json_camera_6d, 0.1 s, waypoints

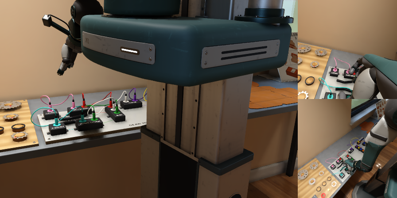R -263 -79 912, -42 87 25, -7 -31 95, 32, tips 16 15 110, 15 80 111, 7 43 74. Base. Camera 426, 2 -95 -31
{"arm": {"position": [-0.263, -0.079, 0.912], "rotation": [-0.903, -0.386, -0.189, -0.067, -0.307, 0.949], "gripper": 0.032, "thumb": [0.016, 0.015, 0.110], "index": [0.015, 0.080, 0.111], "middle": [0.007, 0.043, 0.074]}, "base": [0.000, 0.000, 0.000]}

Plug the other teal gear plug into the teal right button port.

{"arm": {"position": [-0.264, -0.089, 0.908], "rotation": [-0.902, -0.385, -0.196, -0.076, -0.304, 0.950], "gripper": 0.040, "thumb": [0.015, 0.009, 0.117], "index": [0.015, 0.086, 0.118], "middle": [0.007, 0.044, 0.073]}, "base": [0.001, 0.000, 0.000]}
